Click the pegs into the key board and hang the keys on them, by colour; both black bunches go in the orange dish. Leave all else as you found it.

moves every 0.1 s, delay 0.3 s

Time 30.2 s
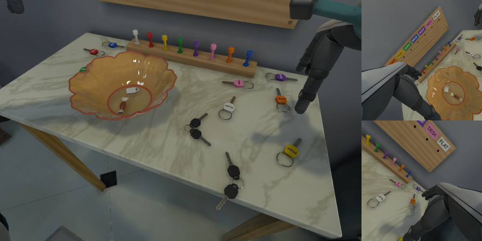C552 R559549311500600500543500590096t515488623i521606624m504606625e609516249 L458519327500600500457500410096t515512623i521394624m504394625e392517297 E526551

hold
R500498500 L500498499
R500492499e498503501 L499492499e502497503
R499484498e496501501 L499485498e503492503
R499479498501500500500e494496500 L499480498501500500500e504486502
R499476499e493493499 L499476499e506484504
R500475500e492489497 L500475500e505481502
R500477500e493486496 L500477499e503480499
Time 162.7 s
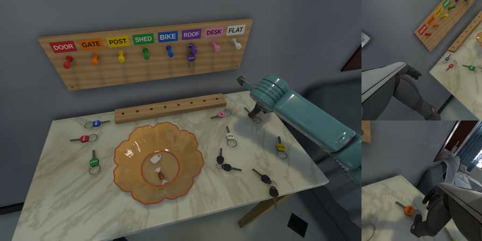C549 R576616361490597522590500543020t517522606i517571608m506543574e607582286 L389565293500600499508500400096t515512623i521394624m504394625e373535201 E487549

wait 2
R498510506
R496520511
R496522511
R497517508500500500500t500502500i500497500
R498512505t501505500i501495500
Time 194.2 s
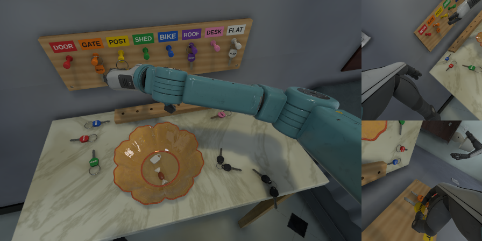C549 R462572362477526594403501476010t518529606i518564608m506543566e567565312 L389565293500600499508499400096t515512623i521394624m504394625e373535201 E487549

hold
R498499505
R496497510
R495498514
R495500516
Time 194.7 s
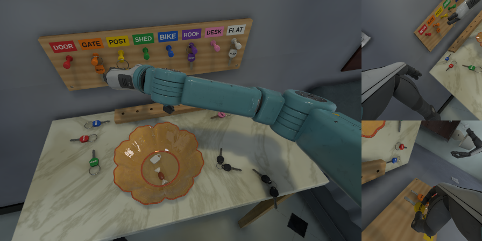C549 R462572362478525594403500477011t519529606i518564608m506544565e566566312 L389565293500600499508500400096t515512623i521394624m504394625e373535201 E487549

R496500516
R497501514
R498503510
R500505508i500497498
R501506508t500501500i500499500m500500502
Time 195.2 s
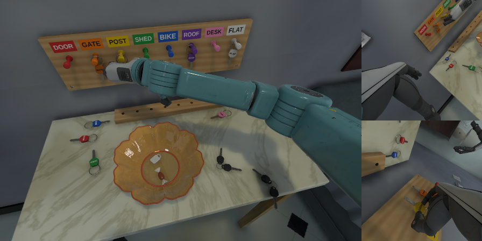C549 R460572370478525594403500477011t519529606i518564608m506544565e563563313 L389565293500600499508500400096t515512623i521394624m504394625e373535201 E487549

R501505507t500499500i500501500
Rt500498500i500501500
Rt500497500i500502499
Rt500497501i500502500
Rt499494500i499506500m500500502
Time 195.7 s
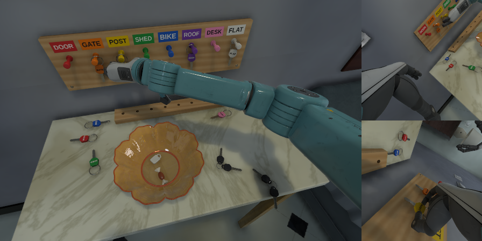C549 R459573372478525594403500477011t519529606i518565609m507545564e562564313 L389565293500600499508499400096t515512623i521394624m504394625e373535201 E487549

Rt498496500m500500503
Rm500497506
Rt499500500m499498507
Rm499500506
Rm499501507
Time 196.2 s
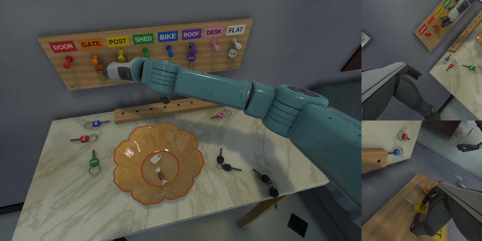C549 R459574372478525594403500477020t518522607i517570608m507545566e562564313 L389565293500600500508500400096t515512623i521394624m504394625e373535201 E487549

R501500497m500502506
R503500490m500501506
R506501485498499498500t499496500i499504499
R510501485494497495500t498490505i498510504m500500499
R519503488490495492500t498489508i499511508m500500496
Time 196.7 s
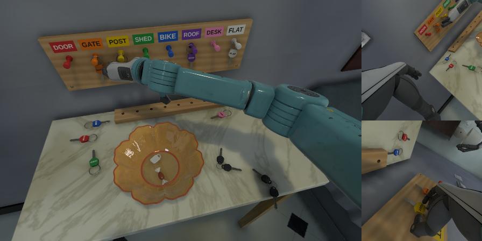C549 R460573372478525594403500477020t517522607i517572608m506543576e562564313 L389565293500600499508500400096t515512623i521394624m504394625e373535201 E487549

R531507490487494490500i499509508
R542510493486494489500m500500497
R549513496486494490500t500498502
R552514498487495491500
R553515501489495492500t500499501
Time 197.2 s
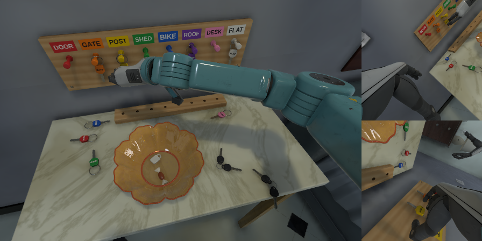C549 R468576365475539589405507471037t515512613i515583615m506544576e572556315 L389565293500600500508500400096t515512623i521394624m504394625e373535201 E487549

R552516502490495492500
R552516504490496492500
R552516505490496492500
R551516505490496493500
R551517505490496493500e519502489
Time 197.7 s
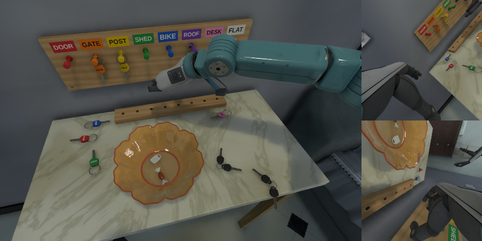C549 R498585364476562575410515458040t515510616i515585617m506544574e596542310 L389565293500600500508500400096t515512623i521394624m504394625e373535201 E487549

R551518506490495492500e515502490
R550518506490495492500e510504493
R549518507490495492500e507504495
R549519508490496492500e502503499
R549520510489495491500e494503504
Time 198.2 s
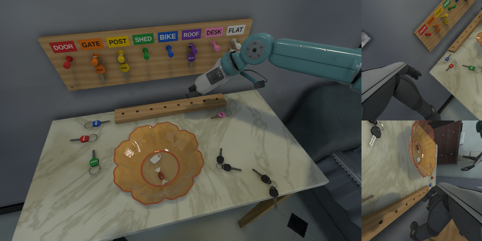C549 R525595367480577560416519448040t515509616i515585617m506544574e606544305 L389565293500600500508500400096t515512623i521394624m504394625e373535201 E487549

R545520510487494490500e484503510
R538520511486494489500e473503515
R528518510488495489500
R515513508492496492500
R506508504496498495500
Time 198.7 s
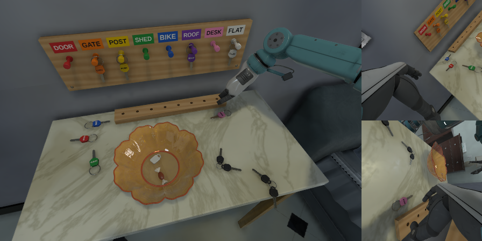C549 R549604370487589544424519438040t515509616i515585617m506544574e604546306 L389565293500600500508500400096t515512623i521394624m504394625e373535201 E487549

hold
hold
hold
hold
hold
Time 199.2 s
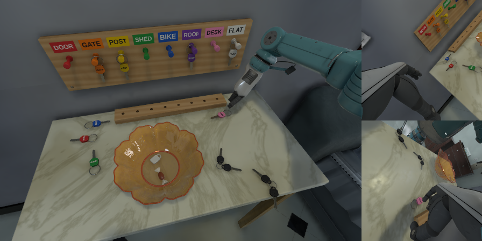C549 R557610373495595531430519431040t515509616i515585617m506544574e593547311 L389565293500600500508500400096t515512623i521394624m504394625e373535201 E487549

R500515504
R500528507
R499529505
R499521502500500500500
R500512500
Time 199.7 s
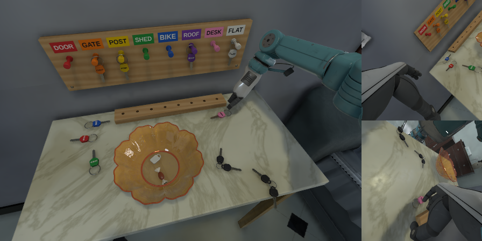C549 R557615374495595531430519431040t515509616i515585617m506544574e591548312 L389565293500600500508500400096t515512623i521394624m504394625e373535201 E487549

R500506500
R501502498
R502502495
R504502492
R506502489
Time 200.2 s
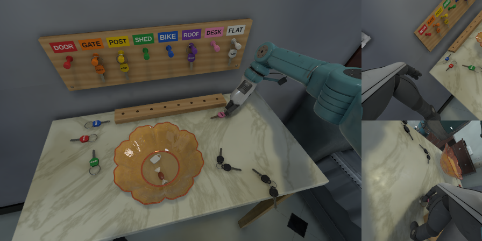C549 R557622375495595531430519431040t515509616i515584616m506544574e585554313 L389565293500600500508500400096t515512623i521394624m504394625e373535201 E487549

R506502487
R506502486
R506502486i501502500e519495492
R506502486
R506502486
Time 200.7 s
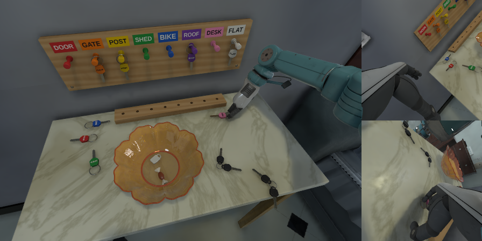C549 R559622369495595531430519431039t515509616i515583616m506544574e596553309 L389565293500600500508500400096t515512623i521394624m504394625e373535201 E487549

R506502486i501502501
R506501486i501503501
R505501487
R503500493
R500499499
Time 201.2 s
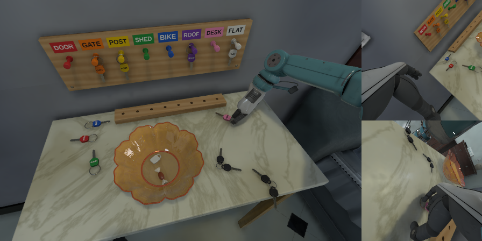C549 R562622362495595531430519431039t515509616i515584616m506544574e604551305 L389565293500600499508500400096t515512623i521394624m504394625e373535201 E487549

hold
R499499501
hold
Ri499499500
R500498500t500502496i499496496
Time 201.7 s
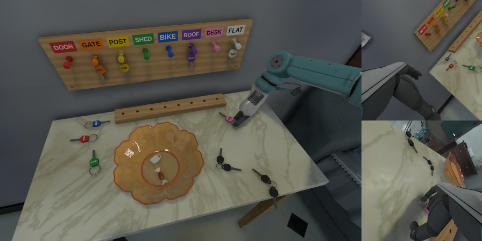C549 R562622361495595531430519431041t515509616i516586617m506544574e606551304 L389565293500600499508499400096t515512623i521394624m504394625e373535201 E487549

R500489500t501508491i500490491
R500479500t502512491i502488491
R499472500499500501500t500502500i500499500
R495470500498499502500t500502499i500499499m500500498
R484476501494498505500t500503499i500496499m500499500
R474486500491497508500t500500498i501497496e479498514
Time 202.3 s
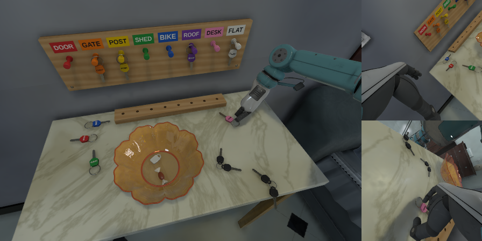C549 R562614361495595530430518431026t516519608i516575609m506544574e607548304 L389565293500600500508500400096t515512623i521394624m504394625e373535201 E487549

R474506499491497508500t500501498i501496497m500500497
R481522498493498506500t501503499i500498500m500500501
R490524498496499504500t500502499i500497500m501500500
R496516500t500502499i500497500m500500498
R499507500i500500501m500500501
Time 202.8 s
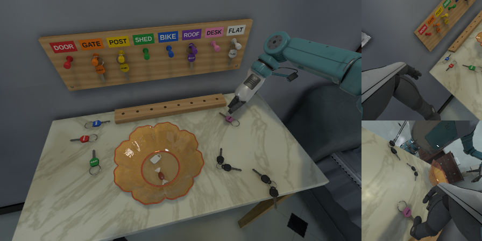C549 R551612360483597517432501427023t516520607i517572607m506544572e598550309 L389565293500600499508499400096t515512623i521394624m504394625e373535201 E487549

Rt501501500i500501501
hold
hold
hold
R500510501
